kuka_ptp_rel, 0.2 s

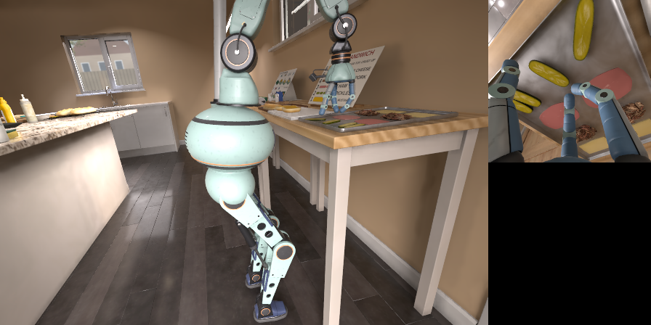R joints 19 12 136 5 25 -45, 298 -106 927, 0 0 -100, 93 37 0, 59, tips 0 -89 144, 10 6 147, -10 6 147. Torso joints 289. Base. Camera -184 -825 1028, 16 93 -32, 98 -20 -9

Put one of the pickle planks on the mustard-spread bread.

PTP_REL {A1 0.11, A2 1.69, A3 0.06, A4 0.35, A5 -1.73, A6 0.51}
GRIP(59.4)
